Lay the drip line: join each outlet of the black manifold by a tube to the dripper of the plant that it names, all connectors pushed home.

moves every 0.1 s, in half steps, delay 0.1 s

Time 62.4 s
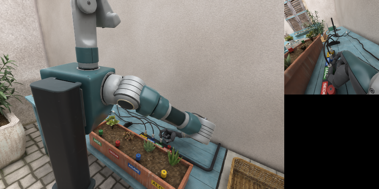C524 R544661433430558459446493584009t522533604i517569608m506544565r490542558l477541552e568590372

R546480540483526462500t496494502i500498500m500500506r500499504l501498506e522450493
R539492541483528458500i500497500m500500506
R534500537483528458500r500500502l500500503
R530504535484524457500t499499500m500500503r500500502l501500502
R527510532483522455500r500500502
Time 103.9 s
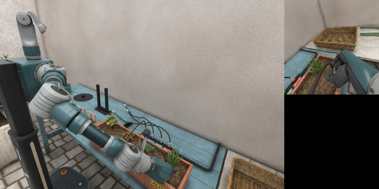C524 R534633360532570564586506450000t518535607i518556608m506544574r490540566l479539559e426559359

Rt500503500i501495500
Rt500503499i501495499
Rt500504499i501494498
R500498503t500503498i500496498
Rt500509494i501491494m500500497r500500498l500501498
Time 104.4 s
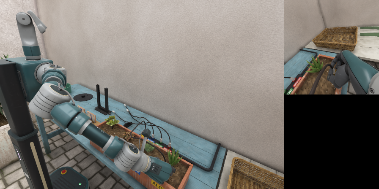C524 R534633360532570564586506450000t518536607i519553609m506544574r490540566l479539559e426559359

Rt501511493i502489493r500500497l501500497
R498500504m500500497r500500497l501501497
R497502502m500500497r500500497l501501498
R497508502m500500497r500500497l501500498
R500514503m500500497l500500498
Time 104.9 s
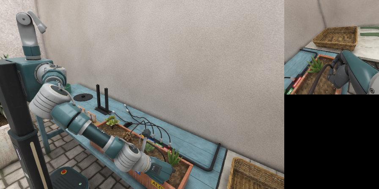C524 R534633360533569564586506449000t518536606i519552607m506544569r490540561l479540555e426560359

R502518506t501513493i503488493m500500497r500500497l500500498
R502524506t501515492i503486492m500500497l500500498
R502528506t501517491i503485491m500500497r500501497l500501498
R501532507t501519491i503483490m500500497l500501498
R499530506t501520490i504482490
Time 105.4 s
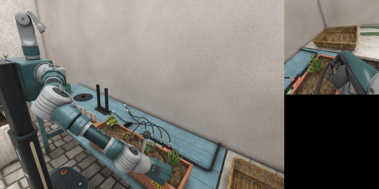C524 R535635361533569564586506449000t519536603i520552604m506544564r490541557l478541552e428563359

R501528504t501521491m500501498r500501499l500501499
R500520503l500501499
Rr500501499
Rr499501499
hold
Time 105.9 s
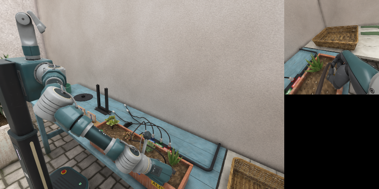C524 R535636361533570564586506449000t519536603i520552604m506545563r490542556l478542551e428563360

Rr500501499
hold
Rr500501500
R497512502t501518492i503485492m500500501r500500501l500500501
R498502504t499508499i500496499m500500502r500498503
R499498506t498495503i498510503m500500506r500498505l501499504
Rt498491504i498515503m500499506r500498508l501498505
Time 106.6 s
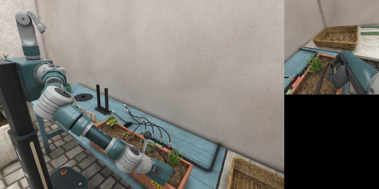C524 R535635361532570564586506449000t519536604i519553605m506545565r490541559l478542552e428562360

R494492492t498489504i498516502r500499507
R481466469502500499500t499493501i499508501m500500503
R463434440496494495500t500498499m500500505l500500502
R450408412489484489500i500499500r500500501e464482483
R443392403482474483500l500500502e461490482
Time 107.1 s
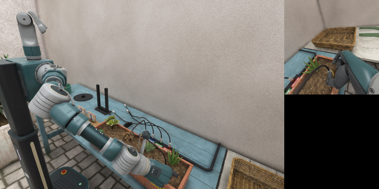C524 R530624350532571563589502454015t517526606i517568608m506544573r490540566l479540558e422557357

R442388408477466480500
R443392433474460477500
R445404464472452474500l500499501
R449422499472448474500
R456440529472446474500
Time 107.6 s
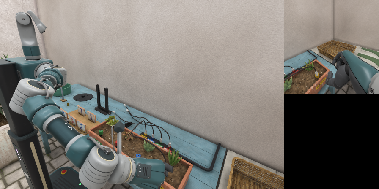C524 R517601334526578557597478487014t517526606i517567608m506544574r490540566l478539559e414554354

R465458553472444474500
R469472572475442474500
R473484589477440477500
R475494598478440479500
R476500607480442477500
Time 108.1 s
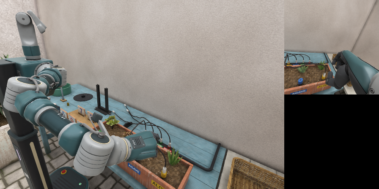C524 R508593350517586549582461542014t517526606i517567608m506544574r490540566l478539560e411551353

R477506614481442479500
R479512620483440481500
R481516626485440481500e528508506
R480520632488440484500e532514508
R480522634489442486500
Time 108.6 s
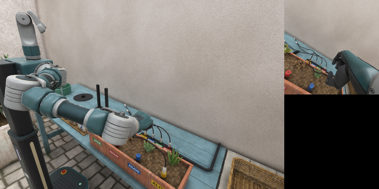C524 R502596382508591541535459584014t517526606i517567608m506544574r490540566l478539560e413551354

R480526637491442485500
R479530640493444485500
R479534646496444485500e561520523
R478534648498446484500e568524529
R477536650501448484500e573528535
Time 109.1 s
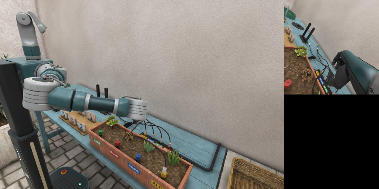C524 R497604414500593538489463592014t517526606i517567608m506544574r490540566l478539560e426554359

R477540650502450486500
R476542652503452485500
R476544655505452484500
R474546656508456484500
R472548656508458484500
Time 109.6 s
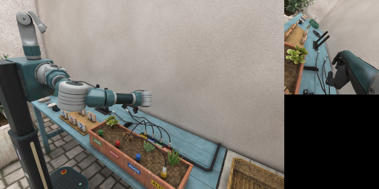C524 R490616457495592540442465573014t517526606i517567608m506544574r490540566l478539560e447559374

R470548654509460483500
R470550654511462481500
R470552654514466482500
R469554656515470481500
R466556655516472478500
